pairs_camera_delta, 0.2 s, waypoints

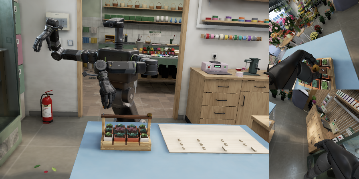R -668 -293 1804, -5 97 25, -47 20 -86, 96, tips 15 -12 123, 21 106 124, 4 106 125, -13 107 122, -28 104 102. L -161 89 1351, -5 96 26, -55 -25 80, 21, tips 14 -27 125, 24 -63 125, 6 -62 125, -10 -42 57, -22 -41 52. Base. Camera 657, 5 -97 -26

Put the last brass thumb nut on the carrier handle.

R: position x=+0 y=+0 z=+0 | L: position x=-12 y=+14 z=-1 rotation rx=-0.2 ry=-0.1 rz=+0.2 grip=-15 thumb thumb_x=+0 thumb_y=-8 thumb_z=-1 index index_x=+0 index_y=+4 index_z=-2 middle middle_x=+0 middle_y=+4 middle_z=-2 ring ring_x=+0 ring_y=+1 ring_z=+1 little little_x=+0 little_y=+0 little_z=+1 | base forward=+0 left=+0 turn_left=+0.0
